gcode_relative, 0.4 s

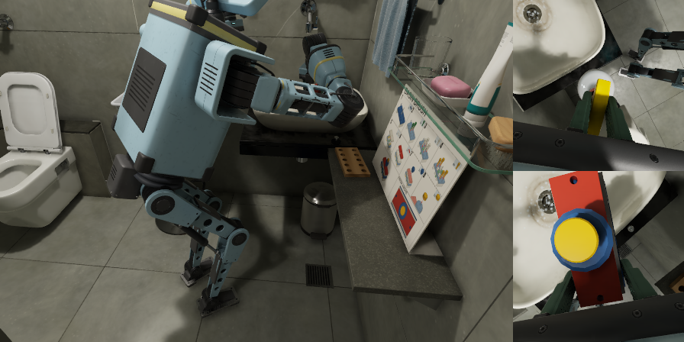R 530 -52 152, 23 9 -97, 37 -93 0, 64. L 354 287 275, 3 -26 -96, -99 -16 1, 21. Base. Camera -328 -932 603, 45 69 -57, 84 -55 1

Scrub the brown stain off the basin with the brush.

T1 G91 G1 X-5.7 Y-32.2 Z0.1 A0.3 B0.1 C-3.9 S53.7
T2 G91 G1 X0.0 Y0.0 Z0.0 A0.0 B0.0 C0.0 S0.0
M100 (base) 1.2 -4.3 4.0
